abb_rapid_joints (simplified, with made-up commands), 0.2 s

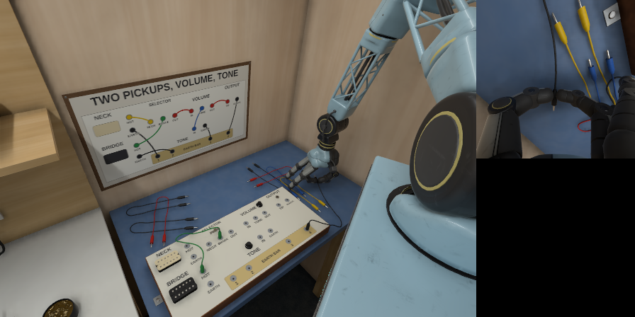R joints 72 64 12 108 131 -14 125, 335 -513 30, 0 0 -100, 81 59 0, 4, tips 0 -16 158, 30 117 163, 0 11 160, -30 118 162. Torso joints 777. Base. Camera 182 341 724, 44 -68 -59, -84 -55 2
MoveAbsJ [71.9,64.0,11.7,107.5,130.8,-13.7,125.4], v10, fine, tool0;
g_MoveTo 3.8;
Set_thumb [0.0,-16.0,158.1];
Set_index [30.3,117.0,163.3];
Set_middle [0.0,11.1,160.1];
Set_ring [-30.3,118.5,162.1];
Set_torso [777.1];
Set_base [0.0,0.0,0.0];

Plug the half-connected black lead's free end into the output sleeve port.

MoveAbsJ [73.3,63.6,13.9,107.4,132.1,-17.0,124.6], v50, fine, tool0;
g_MoveTo 0.0;
Set_thumb [0.0,-12.7,156.8];
Set_index [30.3,116.9,163.5];
Set_middle [0.0,5.9,157.7];
Set_ring [-30.3,117.8,162.7];
